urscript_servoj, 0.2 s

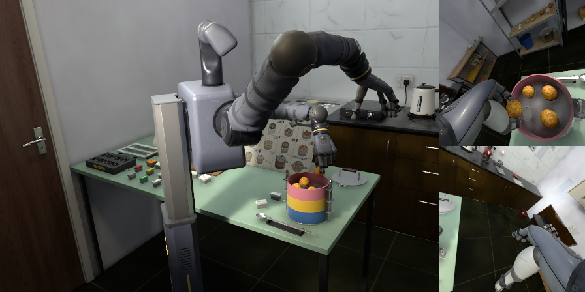R joints -6 130 26 121 105 -56 50, 463 -270 464, 0 0 -100, 100 0 0, 96, tips 15 -12 123, 21 106 124, 4 106 125, -13 107 122, -28 104 102. L joints 68 26 -77 98 94 -66 -40, 441 -26 190, 0 0 -100, 27 96 0, 21, tips 15 -21 125, 15 -71 125, 7 -43 69, -9 -41 61, -21 -40 55. Torso joints 770. Base. Camera -227 -1161 764, 22 92 -33, 96 -26 -7
servoj([-0.1073, 2.2739, 0.4490, 2.1127, 1.8297, -0.9714, 0.8748]) # right
rq_move(0) # right
set_thumb([0.015, -0.012, 0.123]) # right
set_index([0.021, 0.106, 0.124]) # right
set_middle([0.004, 0.106, 0.125]) # right
set_ring([-0.013, 0.107, 0.122]) # right
set_little([-0.028, 0.104, 0.102]) # right
servoj([1.1869, 0.4537, -1.3386, 1.7108, 1.6447, -1.1591, -0.7064]) # left
rq_move(199) # left
set_thumb([0.015, -0.021, 0.125]) # left
set_index([0.015, -0.071, 0.125]) # left
set_middle([0.007, -0.043, 0.069]) # left
set_ring([-0.009, -0.041, 0.061]) # left
set_little([-0.021, -0.040, 0.055]) # left
set_torso([0.770])
set_base([0.000, 0.000, 0.0000])

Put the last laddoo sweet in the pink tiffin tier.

servoj([-0.1081, 2.2745, 0.4494, 2.1121, 1.8298, -0.9711, 0.8748]) # right
servoj([1.1565, 0.4518, -1.3490, 1.6875, 1.6277, -1.1408, -0.7375]) # left
rq_move(238) # left
set_thumb([0.016, -0.026, 0.124]) # left
set_index([0.016, -0.066, 0.125]) # left
set_ring([-0.010, -0.041, 0.061]) # left
set_base([0.000, 0.000, 0.0002])
